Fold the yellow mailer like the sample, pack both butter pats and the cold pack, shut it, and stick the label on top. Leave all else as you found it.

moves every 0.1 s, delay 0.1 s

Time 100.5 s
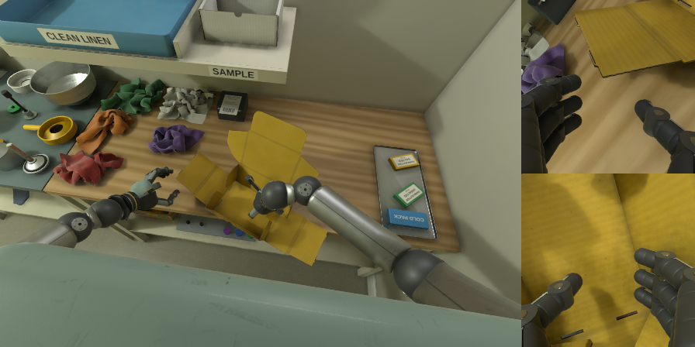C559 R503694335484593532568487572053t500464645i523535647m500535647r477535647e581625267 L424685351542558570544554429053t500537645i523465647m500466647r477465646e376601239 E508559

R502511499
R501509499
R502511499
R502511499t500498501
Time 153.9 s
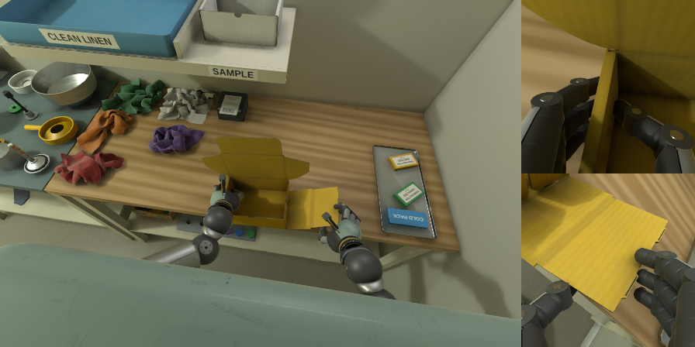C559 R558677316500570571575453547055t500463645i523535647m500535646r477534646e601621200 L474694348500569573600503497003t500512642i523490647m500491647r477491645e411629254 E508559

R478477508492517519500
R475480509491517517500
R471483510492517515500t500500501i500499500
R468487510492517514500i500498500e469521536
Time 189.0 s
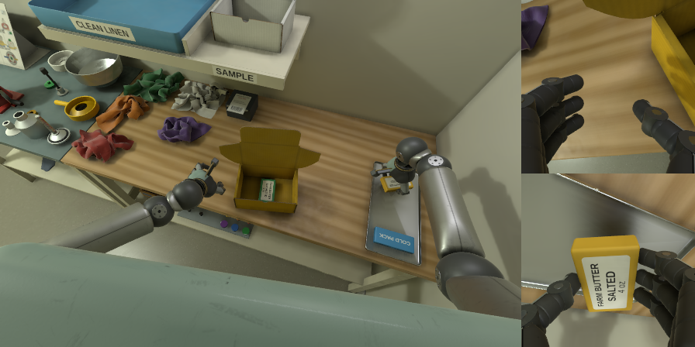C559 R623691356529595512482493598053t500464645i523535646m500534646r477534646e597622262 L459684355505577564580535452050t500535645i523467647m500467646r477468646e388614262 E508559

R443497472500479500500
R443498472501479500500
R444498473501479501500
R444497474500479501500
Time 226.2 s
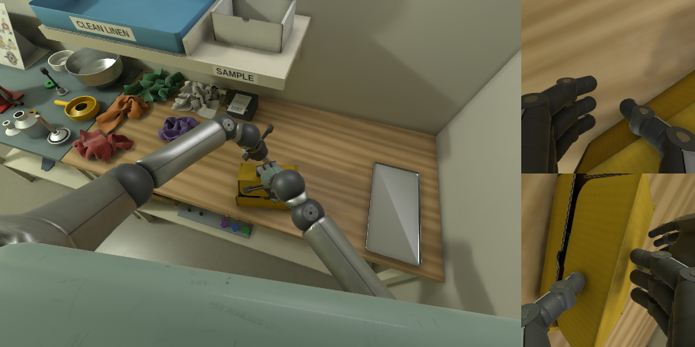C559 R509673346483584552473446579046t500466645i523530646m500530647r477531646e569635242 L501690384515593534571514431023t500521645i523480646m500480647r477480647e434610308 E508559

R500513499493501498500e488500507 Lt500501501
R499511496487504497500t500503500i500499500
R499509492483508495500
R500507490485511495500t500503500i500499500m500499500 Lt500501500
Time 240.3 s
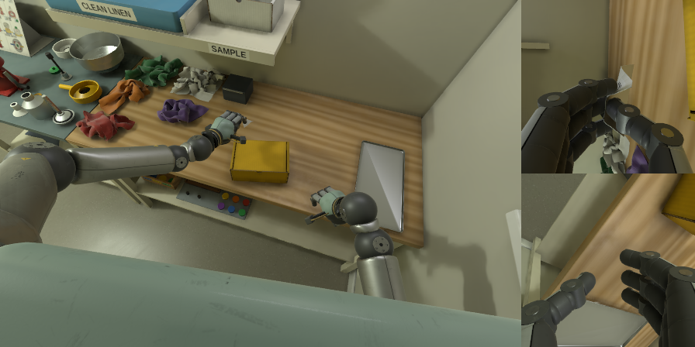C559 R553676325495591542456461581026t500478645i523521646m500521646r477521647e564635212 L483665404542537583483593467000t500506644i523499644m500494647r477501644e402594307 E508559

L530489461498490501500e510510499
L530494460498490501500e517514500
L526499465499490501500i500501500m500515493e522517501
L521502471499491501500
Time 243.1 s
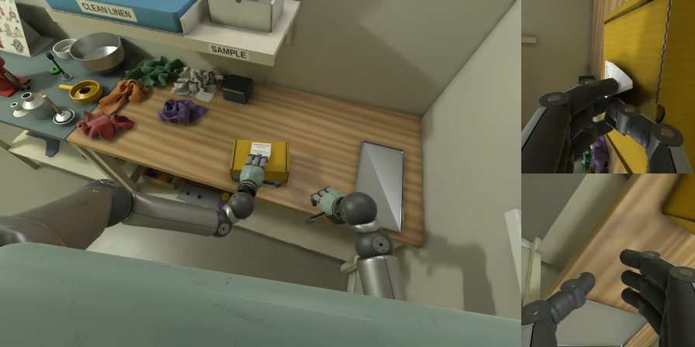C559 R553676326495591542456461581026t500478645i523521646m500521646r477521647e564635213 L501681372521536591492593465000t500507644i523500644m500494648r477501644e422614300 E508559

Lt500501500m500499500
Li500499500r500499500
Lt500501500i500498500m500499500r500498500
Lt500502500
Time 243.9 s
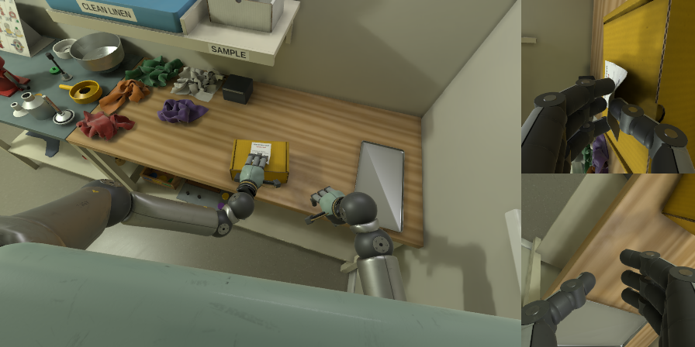C559 R553676326495591542456461581026t500478645i523521646m500521646r477521647e564635213 L501681372521536591492593465003t500511644i523496644m500490647r477497644e422614300 E508559

Lt500516500i500488502m500492500r500488502
Lt500513499r500492501
Li500496500
hold
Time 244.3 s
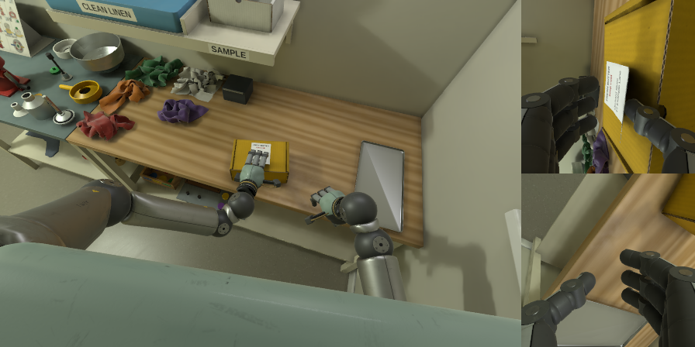C559 R553676326495591542456461581026t500478645i523521646m500521646r477521647e564635213 L501680372521535591492594465029t500526644i523481647m500480647r477481646e422614300 E508559

Lt500505501i500499500
L499500499t500503502
L499499499t500502502
L499497500t500501502
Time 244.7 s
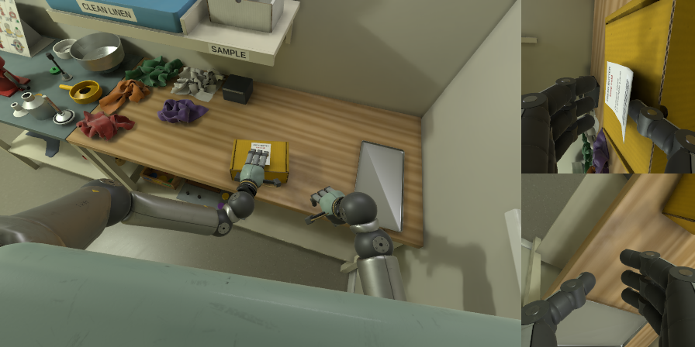C559 R553676326495591542456461581026t500478645i523521646m500521646r477521647e564635213 L501680372521536591492593465032t500529644i523479647m500479647r477479647e422614300 E508559

L499496501t500499501
L500495501t500498501
L500495500t500497500
L499495498t500496500
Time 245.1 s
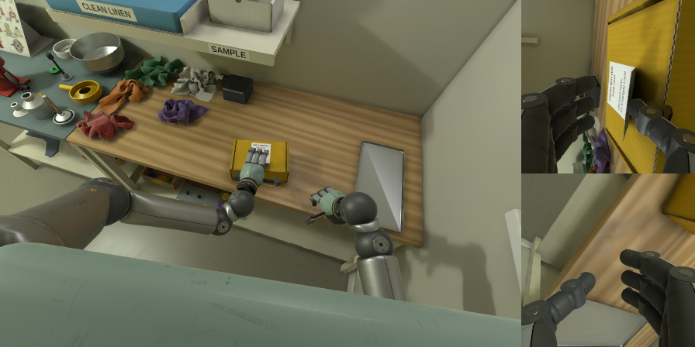C559 R553676326495591542456461581026t500478645i523521646m500521646r477521647e564635213 L501679373521536591492593465032t500529646i523479647m500479647r477479647e421613301 E508559

L499496497t500496500
L499496493t500496500
L499496488t500497499e499499501
L499497482t500497499e499500500
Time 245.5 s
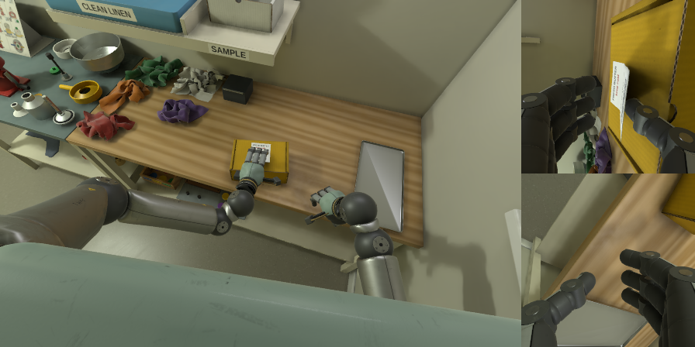C559 R553676326495591542456461581026t500478645i523521646m500521646r477521647e564635213 L500677372521536591492593465029t500526646i523479647m500479647r477479647e420613301 E508559

L500496480
L499497478t500498499
L499497480
L499498488
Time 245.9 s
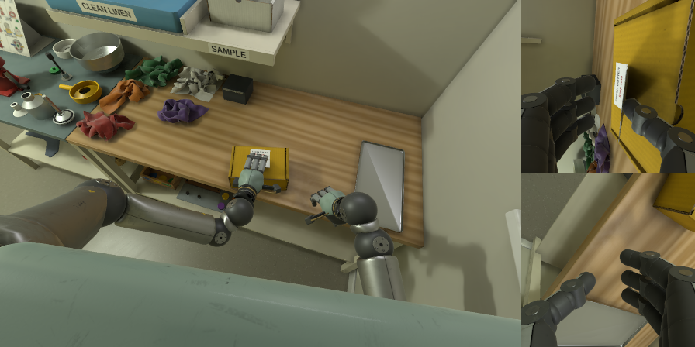C559 R553676326495591542456461581026t500478645i523521646m500521646r477521647e564635212 L500676364521536591492593465027t500524645i523479647m500479647r477479647e419613299 E508559

L500498496
hold
hold
L501499500494499502500
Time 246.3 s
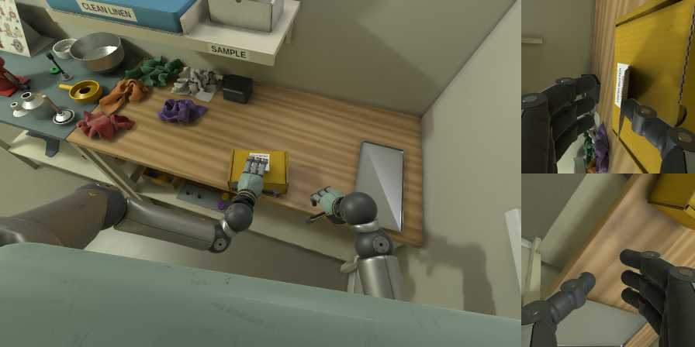C559 R553676326495591542456461581026t500478645i523521646m500521646r477521647e564635213 L500675361521536591492593465026t500523645i523479647m500479647r477479647e419614299 E508559

L501499502487498503500
L501498503482497503500t500501500
L501499503480496504500
L501499502480496504500
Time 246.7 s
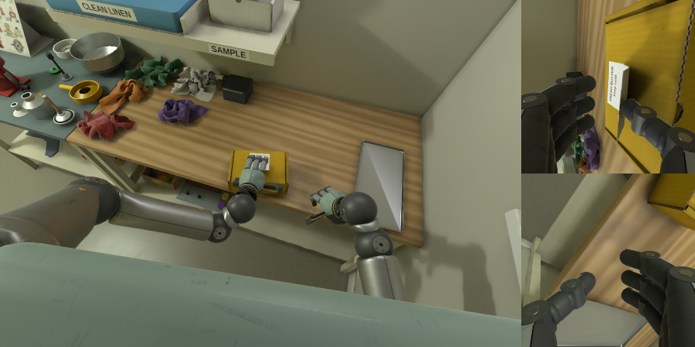C559 R553676326495591542456461581026t500478645i523521646m500521646r477521647e564635213 L500676362517551584490586450026t500523644i523479647m500479647r477479647e415611300 E508559

L501500501481498503500
L501500501482498503500e500519476
L500501500482498503500
L500501501483498503500
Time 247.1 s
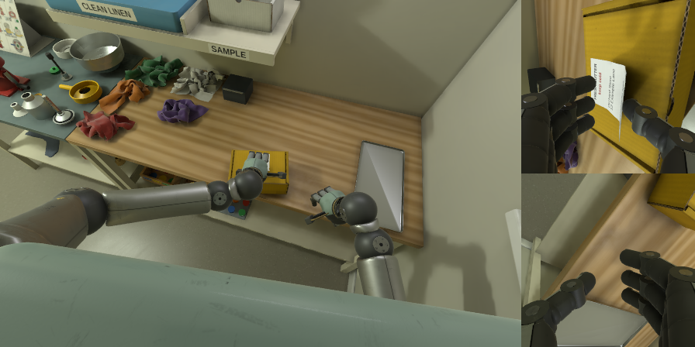C559 R553676326495591542456461581026t500478645i523521646m500521646r477521647e564635213 L501676363510573567490568428027t500524645i523479647m500479647r477479647e412614294 E508559

L500503501482498502500t500501501
L499503503481498502500
L498504502479498503500
L498504503478497503500
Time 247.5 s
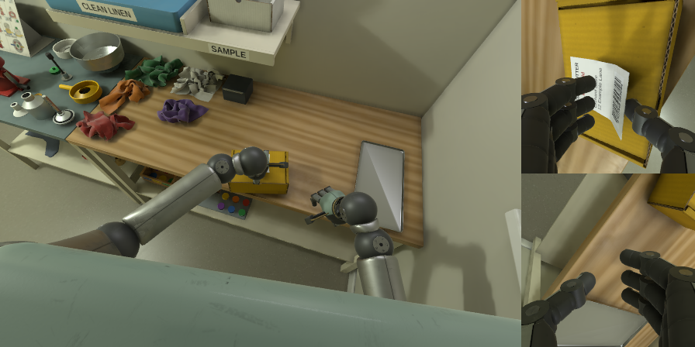C559 R553676326495591542456461581026t500478645i523521646m500521646r477521647e564635213 L500678364506589545490546412028t500524645i523479647m500479647r477479647e430628280 E508559

L499505502478497502500
L500505502478497502500t500498500
L500506502479497502500
L500506501481497502500
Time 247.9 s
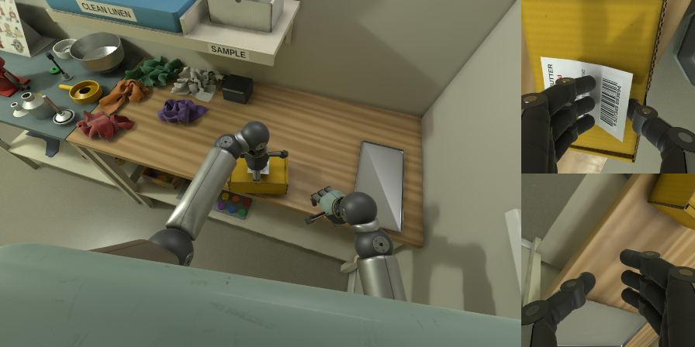C559 R553676326495591542456461581026t500478645i523521646m500521646r477521647e564635213 L499681364501599513493514401028t500524645i523479647m500479647r477479647e457629280 E508559

L499505500484498501500
L499504500489499501500
L500503500493500501500
L499501499
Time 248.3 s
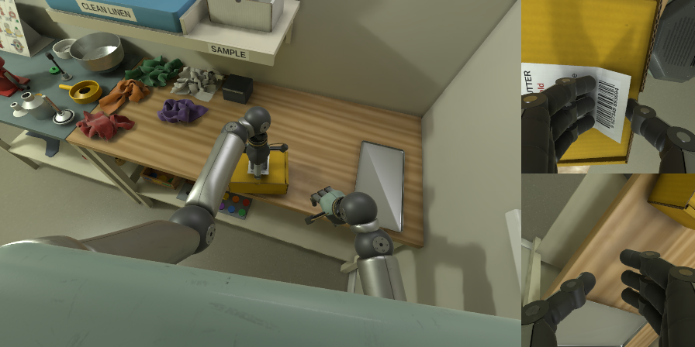C559 R553676325495591542456461581026t500478645i523521646m500521646r477521647e564635212 L500684364500599489496489401026t500523645i523479647m500479647r477479646e466622290 E508559

L499501498
hold
hold
Lt500509500
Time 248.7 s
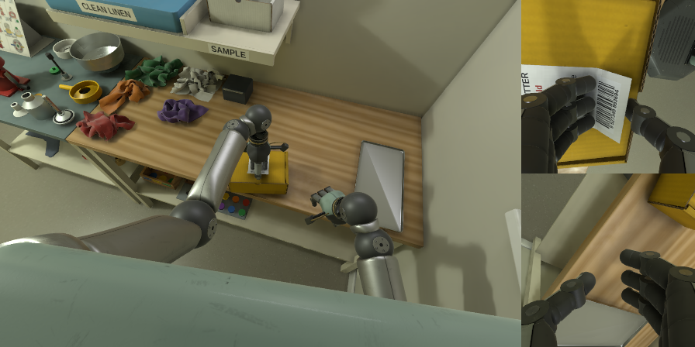C559 R553676325495591542456461581026t500478645i523521646m500521646r477521647e564635213 L500684364499599486496486401026t500523645i523479647m500479647r477479646e467621292 E508559

Lt500512501
Lt500512501
Lt500512501
Lt500511500
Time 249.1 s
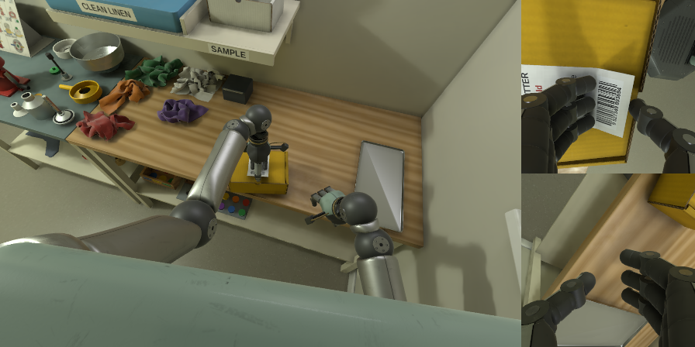C559 R553676326495591542456461581026t500478645i523521646m500521646r477521647e564635213 L500684364499599486496486401035t500532646i523479647m500479647r477479646e467621292 E508559

Lt500510499
Lt500509499
hold
hold
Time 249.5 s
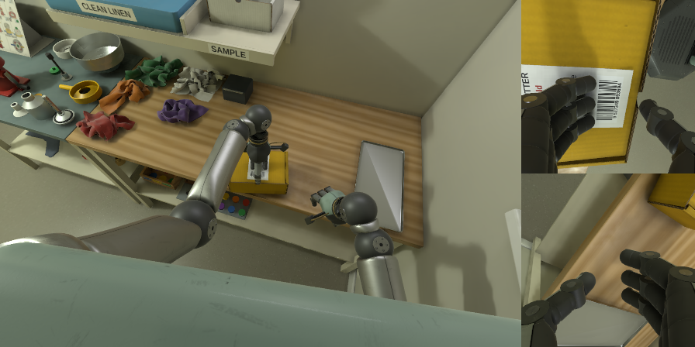C559 R553676326495591542456461581026t500478645i523521646m500521646r477521647e564635213 L500684364499599486496486401046t500543646i523479647m500479647r477479646e467621292 E508559

hold
hold
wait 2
Le498503496
hold
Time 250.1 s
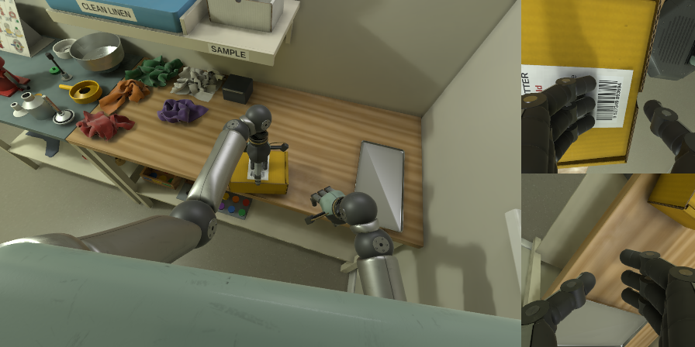C559 R553676326495591542456461581026t500478645i523521646m500521646r477521647e564635213 L500684364499599486496486401049t500546645i523479647m500479646r477480646e467621291 E508559

Le498503496
L498501499t500503499
L498498500
L498494501501500500500
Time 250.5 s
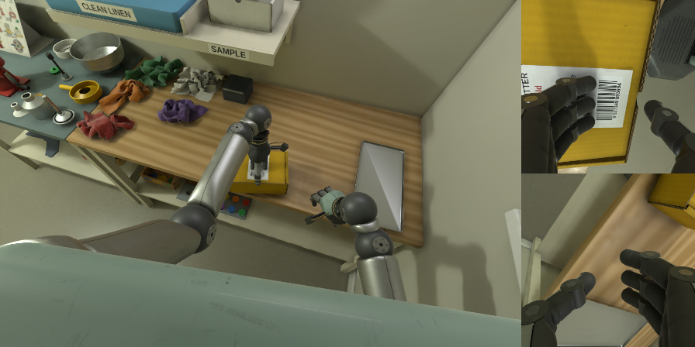C559 R553676326495591542456461581026t500478645i523521646m500521646r477521647e564635213 L500684364499599486496486401050t500548645i523479647m500479647r477479646e467622289 E508559

L499491507502500500500t500501500
L500493514504500500500
L500495514504500500500
L499498506
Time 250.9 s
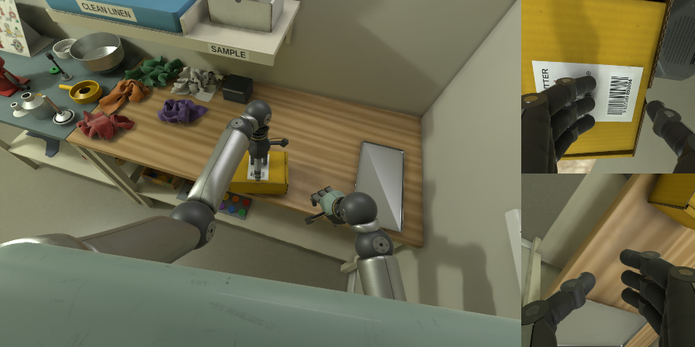C559 R553676326495591542456461581026t500478645i523521646m500521646r477521647e564635213 L500682368499599490496490401052t500549645i523479647m500479647r477479646e466621291 E508559

hold
hold
L500501510503500500500
L501504521505500499500
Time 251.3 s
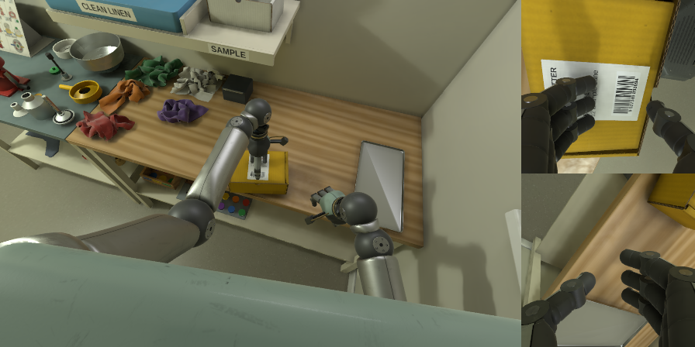C559 R553676325495591542456461581026t500478645i523521646m500521646r477521647e564635212 L500682369499600491496491401052t500549645i523479647m500479647r477479646e466620292 E508559

L500507520505500499500
L500509512
L500507504
Li500498501m500497501
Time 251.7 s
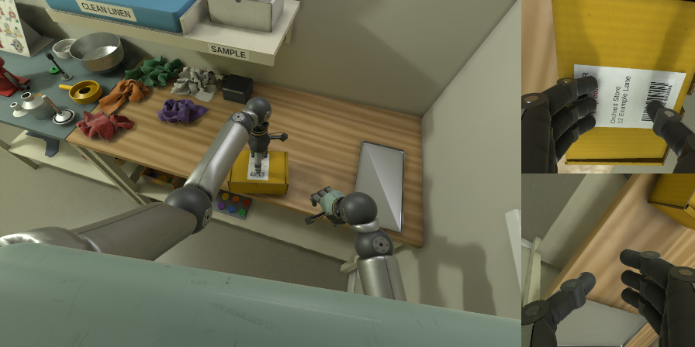C559 R553676325495591542456461581026t500478645i523521646m500521646r477521647e564635212 L500684377500600496496496400050t500549645i523481646m500481646r477481646e465617297 E508559

L499501497i500496501r500497501
L499497496500500500500i500497501
L499495491
L499494486i500501500m500499500r500500501
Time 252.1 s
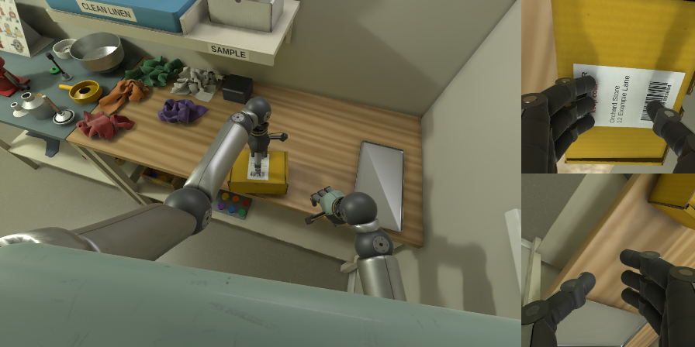C559 R553676326495591542456461581026t500478645i523521646m500521646r477521647e564635212 L500684376500600497496497400053t500549645i523478647m500478647r477479646e464617297 E508559

L499499484i500501500m500501500r500501500
L499504486m500501500r500501500
L499507491
L499505497
